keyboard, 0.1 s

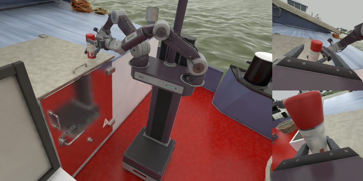R -304 513 1181, -28 41 -87, -95 -1 30, 65. L -239 389 1136, -66 10 74, 75 0 66, 110. Camera 1639, 4 58 82, 100 -7 0

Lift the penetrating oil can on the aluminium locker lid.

R> d7 r1 s6 q2 x10
